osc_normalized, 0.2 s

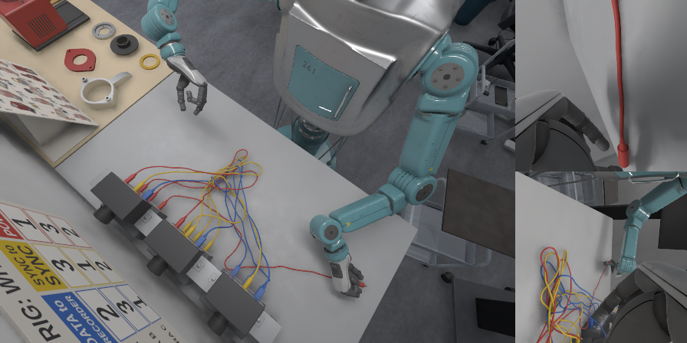R 429 -253 203, 65 24 -72, -35 94 0, 13, tips 15 27 124, 15 67 125, 6 43 74. L 486 439 27, -33 77 -54, -92 -39 0, 11, tips 15 -28 124, 15 -65 125, 7 -43 74. Base. Camera 658 155 809, -31 -20 -93, -63 78 4

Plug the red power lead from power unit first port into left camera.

[0.000, 0.000, 0.000, 0.000, 0.000, 0.000, 0.73, 0.000, 0.000, 0.000, 0.000, 0.000, 0.000, 0.000, 0.000, 0.000, -0.002, 0.004, -0.065, 0.000, 0.000, 0.000, 0.76, 0.000, 0.000, 0.000, 0.000, 0.000, 0.000, 0.000, 0.000, 0.000, 0.000, 0.000, 0.000]
